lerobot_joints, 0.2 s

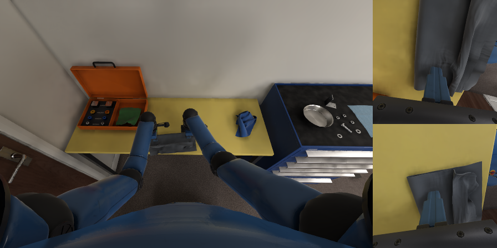R joints -22 29 51 2 -79 -72, 558 -11 26, 0 4 -100, -100 -7 0, 0. L joints -3 17 70 0 -87 98, 538 193 26, 0 0 -100, -100 -10 0, 0. Torso joints 774. Base. Head 0 57. Camera 100 0 887, 54 0 -84, 0 -100 0
{"right_j1.pos": -22.2, "right_j2.pos": 29.5, "right_j3.pos": 50.5, "right_j4.pos": 2.2, "right_j5.pos": -79.4, "right_j6.pos": -72.2, "right_grip.pos": 0, "left_j1.pos": -2.8, "left_j2.pos": 17.3, "left_j3.pos": 69.8, "left_j4.pos": -0.1, "left_j5.pos": -87.0, "left_j6.pos": 98.4, "left_grip.pos": 0, "t1.pos": 774.4, "forward.pos": 0.0, "left.pos": 0.0, "turn_left.pos": 0.0, "pan.pos": 0.0, "tilt.pos": 57.4}

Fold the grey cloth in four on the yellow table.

{"right_j1.pos": -22.2, "right_j2.pos": 30.0, "right_j3.pos": 48.6, "right_j4.pos": 2.2, "right_j5.pos": -78.0, "right_j6.pos": -72.3, "right_grip.pos": 0, "left_j1.pos": -2.8, "left_j2.pos": 17.6, "left_j3.pos": 68.2, "left_j4.pos": 0.0, "left_j5.pos": -85.7, "left_j6.pos": 98.4, "left_grip.pos": 0, "t1.pos": 774.4, "forward.pos": 0.1, "left.pos": 0.0, "turn_left.pos": 0.0, "pan.pos": 0.0, "tilt.pos": 57.4}
